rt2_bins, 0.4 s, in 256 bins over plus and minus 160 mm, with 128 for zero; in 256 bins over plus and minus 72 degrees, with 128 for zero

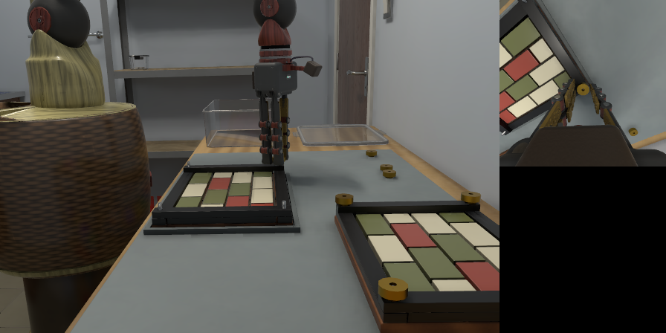R 444 -272 70, 1 -1 -100, 74 67 0, 33. Camera 140 -1132 268, 26 93 -24, 96 -28 -3

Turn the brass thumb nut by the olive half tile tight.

0 128 128 128 128 128 128 230
